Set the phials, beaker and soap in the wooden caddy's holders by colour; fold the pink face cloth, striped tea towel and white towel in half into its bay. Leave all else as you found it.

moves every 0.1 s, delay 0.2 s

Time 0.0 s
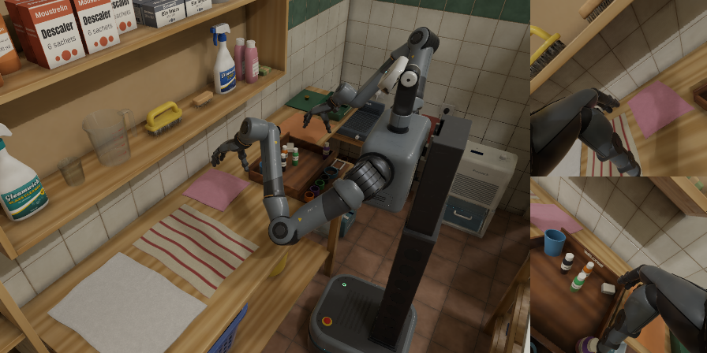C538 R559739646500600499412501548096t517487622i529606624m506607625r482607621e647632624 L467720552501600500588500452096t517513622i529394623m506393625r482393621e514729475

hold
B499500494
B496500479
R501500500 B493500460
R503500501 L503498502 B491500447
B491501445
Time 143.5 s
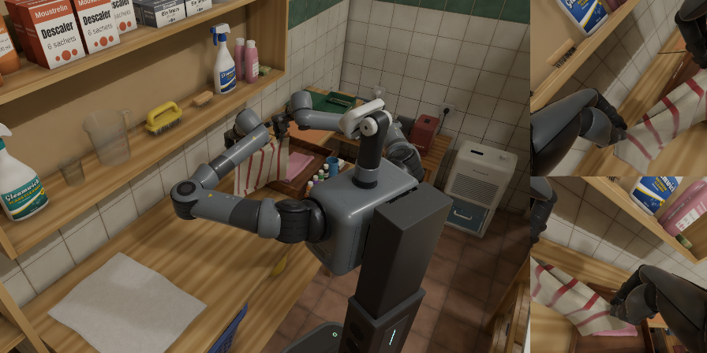C538 R513714588500600500447500585000t517537624i524550625m506547624r486543556e612696571 L473714562500600500554500416000t515462624i524451625m506450626r487453621e445683462

R500500501 L501500500
R502500505501499501500 L503500504501499501500
R505499512502498502500 L507499510502498502500
R509499524503496503500 L513499519503496503500
R512500536504494505500 L519499528505494505500
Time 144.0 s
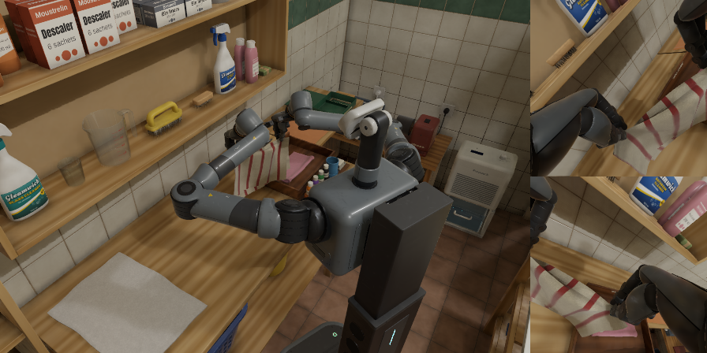C538 R513714588500600500446500584000t517537624i524550625m506547624r486543556e613696571 L473714562500600500555500416000t515462624i524451625m506450626r487453621e445683463

R515500543506492506500 L524499534506492506500
R516500547507491507500 L526499537507492507500
R516499548507491507500 L526499537507492507500e526497542
R516499548507492507500e511502497 L526499537507492507500e530496540
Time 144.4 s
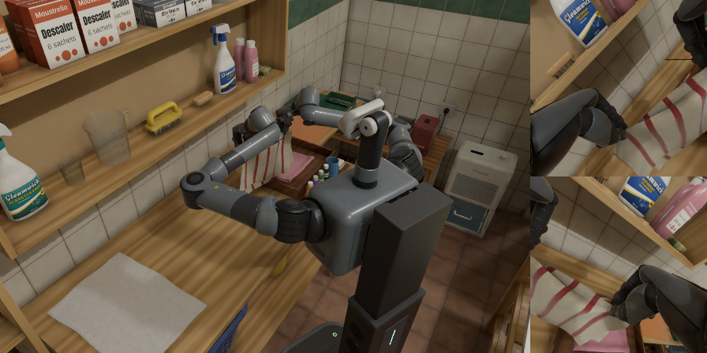C538 R516714600494600505440492580000t517537624i524550625m506547624r486543556e622697570 L479714572494600505561508421000t515462624i524451625m506450626r487453621e451684476

R516499547507492507500e516499495 L525499537507492507500e534497538
R517499547507491507500 L525499537508492507500e537498536
R517499548507491507500 L526499538508491507500e543498535
R516500547507492507500 L526499537507492506500e546496531
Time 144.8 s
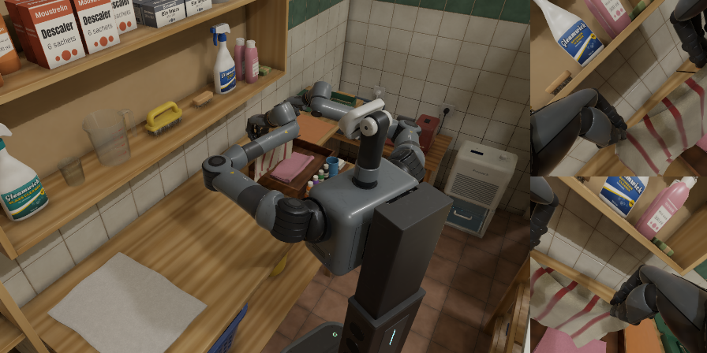C538 R524713624482597515431477568000t517537624i524550625m506547624r486543556e630698567 L492714591481597514569523432000t515462624i524451625m506450626r487453621e464683494

R514500544506493507500 L524499535507493506500
R512499538505493506500 L520499531507493506500
R509499527504495504500 L514500521505495504500
R505499516503497502500 L508500512503498502500
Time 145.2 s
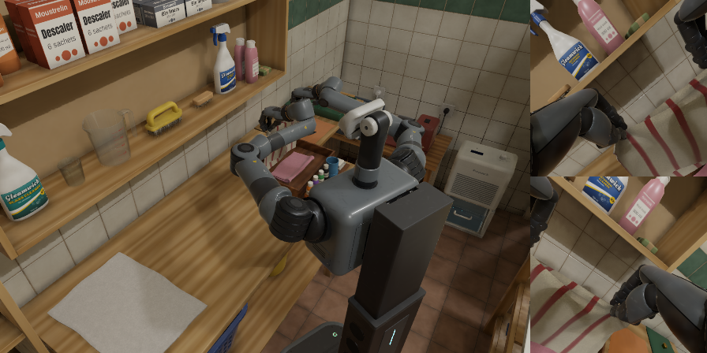C538 R530713643471594521426465558000t517537624i524550625m506547624r486543556e631697567 L502713606471594520574535442000t515462624i524451625m506450626r487453621e485682508

R501499506502499501500 L502499505502499501500
R500499501
hold
L500500500
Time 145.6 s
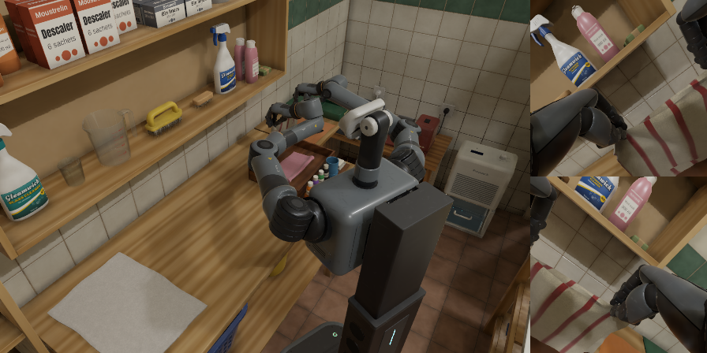C538 R533713654465591523425458551000t517537624i524550625m506547624r486543556e629698568 L507713615465591523575542449000t515462624i524451625m506450626r487453621e497683512

hold
hold
hold
hold
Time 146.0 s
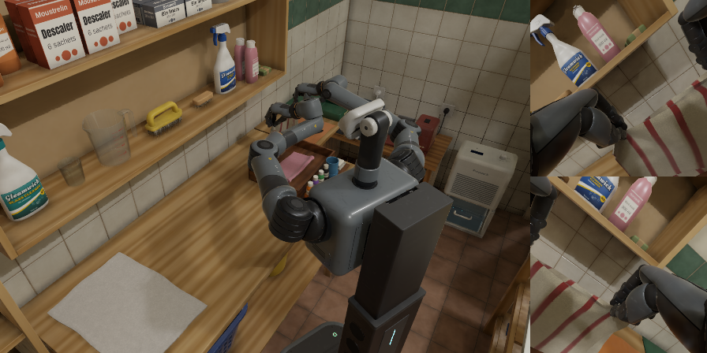C538 R533713654465591523425458551000t517537624i524550625m506547624r486543556e629698568 L507713615465590524575543450000t515462624i524451625m506450626r487453621e496683512

hold
hold
hold
hold
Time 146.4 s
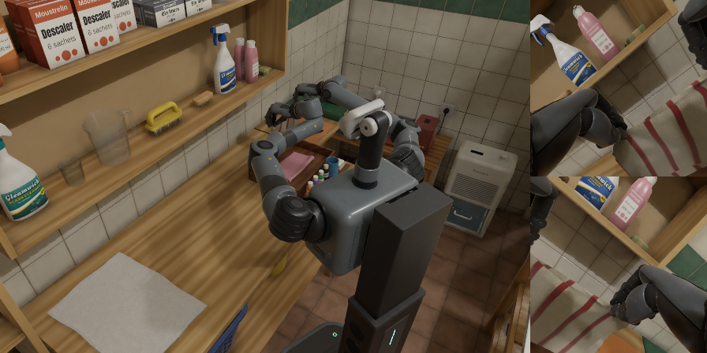C538 R533713654465591523425458551000t517537624i524550625m506547624r486543556e629698568 L507713615465591524575543450000t515462624i524451625m506450626r487453621e496683512

hold
hold
hold
hold
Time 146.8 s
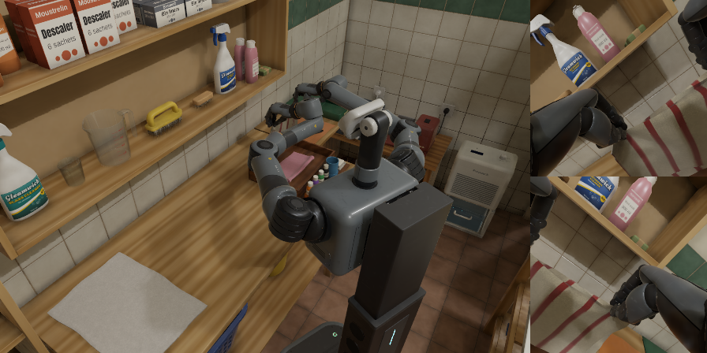C538 R533713654465591523425458551000t517537624i524550625m506547624r486543556e629698568 L507713615465591524575543450000t515462624i524451625m506450626r487453621e496683512

R499506501 L499506500
R497513502 L497514501
R494523505 L493524503
R489530508 L488529506
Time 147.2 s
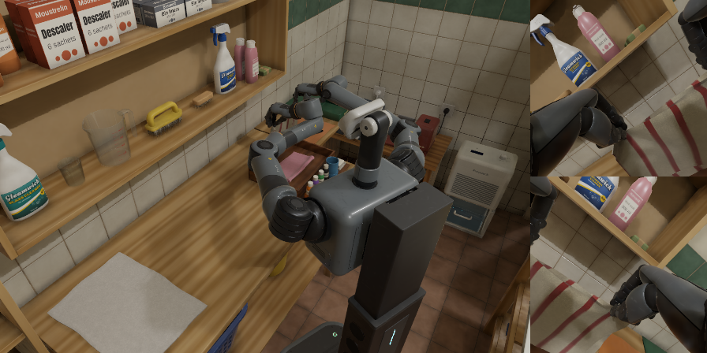C538 R533714654465591523425458551000t517537624i524550625m506547624r486543556e629698568 L507714615465590524575543450000t515462624i524451625m506450626r487453621e496683512

R483526512 L482525511
R480519513 L480518513
R491518505499500498500 L491519505499500498500e504505501
R505522496498500496500 L504523496497500496500
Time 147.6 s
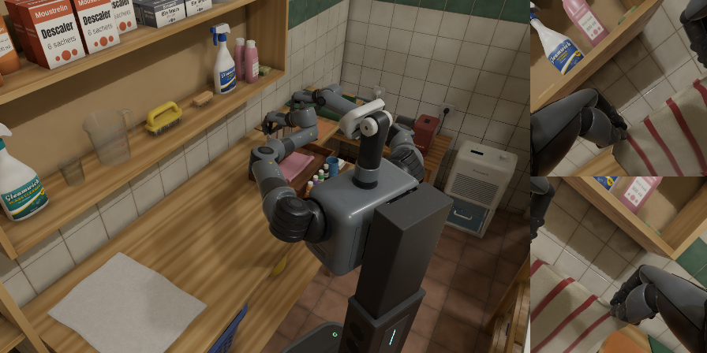C538 R529725658465591523425458551000t517537624i524550625m506547624r486543556e622702569 L502725618464591523575543450000t515462624i524451625m506450626r487453621e497689511

R516523490498500495500 L516523490497501495500
R521523487497500495500 L521523487497500495500
R521524486497500495500 L520523487497500495500
R520524487497500495500 L520524487497500495500
